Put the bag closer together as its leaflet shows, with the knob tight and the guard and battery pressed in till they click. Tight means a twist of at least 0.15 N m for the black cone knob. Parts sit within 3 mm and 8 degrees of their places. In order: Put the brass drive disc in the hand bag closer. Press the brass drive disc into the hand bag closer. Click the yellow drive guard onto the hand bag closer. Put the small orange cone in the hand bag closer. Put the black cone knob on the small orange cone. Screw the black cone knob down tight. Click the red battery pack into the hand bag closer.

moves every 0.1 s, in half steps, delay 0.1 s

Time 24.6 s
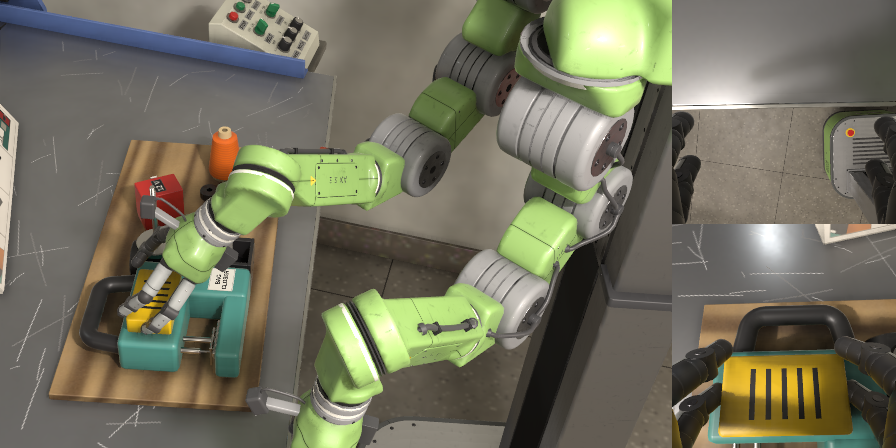C541 R452729469439579502504500600074t518455647i518545646m482553646r482447646e540706520 L506731399480598501512501599126t518574647i518426647m482426647r482574647e564706449

R500500503500500497500
hold
hold
hold
hold
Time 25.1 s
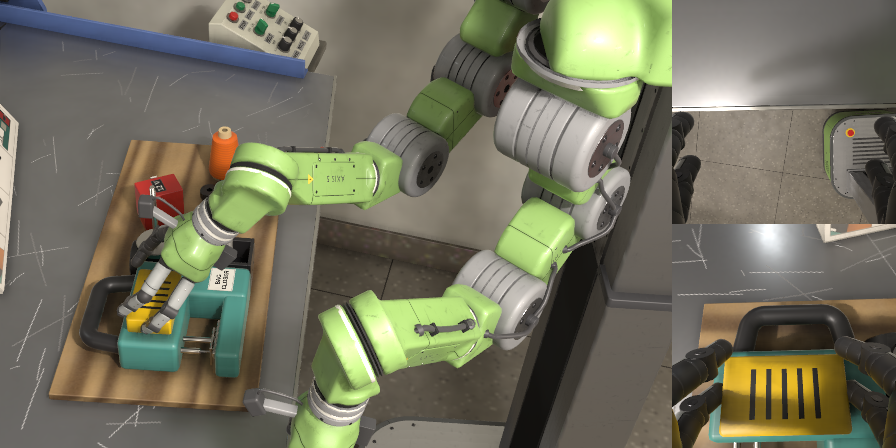C541 R452728469440580502504500600074t518455647i518545646m482553646r482447646e540705520 L506732399480598501512501599126t518574647i518426647m482426647r482574647e564706450

hold
R502500504500500500500t500494500i500506500m500458494r500542494
R502498504
hold
R503496503
hold
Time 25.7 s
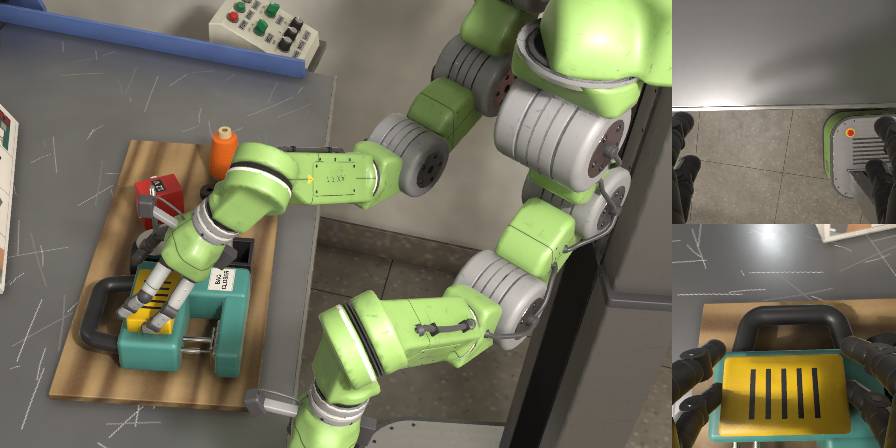C541 R452728469440580502504500600085t518449647i518551646m482552646r482447646e540705520 L506732399480598501512501599126t518574647i518426647m482426647r482574647e564706450

hold
R502500501t500495500i500505500m500463497r500538497
R502504501t500489500i500511500m500469500r500532500
Rt500486499i500515500m500474503r500526503
Rt500490500i500511500m500477504r500524504
R500506503m500479504r500521504
